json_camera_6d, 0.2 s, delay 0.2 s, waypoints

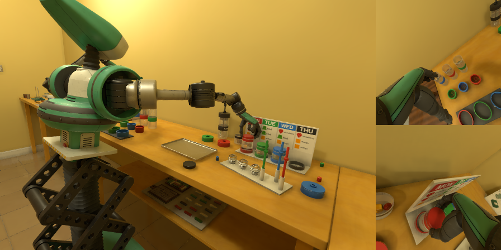R 332 58 1058, -5 97 25, 98 9 -15, 52, tips 13 13 124, 23 79 125, 6 80 125, -10 42 56, -22 42 51. L -478 -290 1288, -5 97 25, -65 16 -75, 96, tips 15 12 123, 21 -106 124, 4 -106 125, -13 -107 122, -28 -104 102. Base. Camera 408, 5 -97 -25
{"right": {"position": [0.332, 0.058, 1.058], "rotation": [0.170, -0.239, 0.956, 0.984, 0.089, -0.153], "gripper": 0.052, "thumb": [0.013, 0.013, 0.124], "index": [0.023, 0.079, 0.125], "middle": [0.006, 0.080, 0.125], "ring": [-0.010, 0.042, 0.056], "little": [-0.022, 0.042, 0.051]}, "left": {"position": [-0.478, -0.290, 1.288], "rotation": [0.763, 0.198, -0.616, -0.645, 0.165, -0.746], "gripper": 0.096, "thumb": [0.015, 0.012, 0.123], "index": [0.021, -0.106, 0.124], "middle": [0.004, -0.106, 0.125], "ring": [-0.013, -0.107, 0.122], "little": [-0.028, -0.104, 0.102]}, "base": [0.000, 0.000, 0.000]}

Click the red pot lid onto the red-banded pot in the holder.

{"right": {"position": [0.333, 0.076, 1.065], "rotation": [0.183, -0.237, 0.954, 0.982, 0.098, -0.163], "gripper": 0.037, "thumb": [0.017, 0.049, 0.115], "index": [0.022, 0.061, 0.122], "middle": [0.005, 0.064, 0.121], "ring": [-0.010, 0.043, 0.056], "little": [-0.021, 0.041, 0.051]}, "left": {"position": [-0.478, -0.290, 1.288], "rotation": [0.763, 0.198, -0.616, -0.645, 0.166, -0.746], "gripper": 0.096, "thumb": [0.015, 0.012, 0.123], "index": [0.021, -0.106, 0.124], "middle": [0.004, -0.106, 0.125], "ring": [-0.013, -0.107, 0.122], "little": [-0.028, -0.104, 0.102]}, "base": [0.000, 0.000, -0.001]}
